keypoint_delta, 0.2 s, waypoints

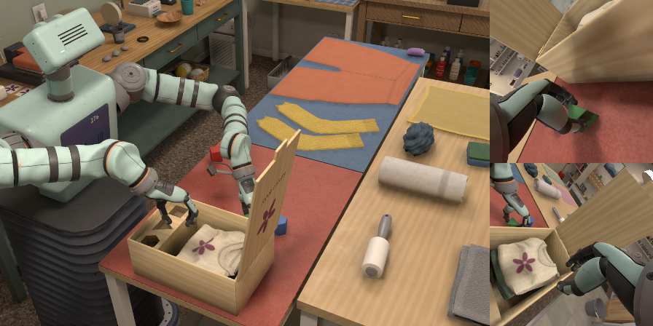R -167 781 881, 5 100 -1, 100 -5 -6, 30, tips 12 18 104, 18 60 105, 3 61 105. L -10 964 1085, 3 100 -4, -43 4 90, 30, tips 13 -16 104, 18 -57 105, 3 -60 105. Base. Camera 1004, -2 58 81, 100 3 0

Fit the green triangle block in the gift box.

R500500500504500500495500500t500500500i500500500m500500500 L500487501507500486494501513t500494499i499503499m501503499 B500500500
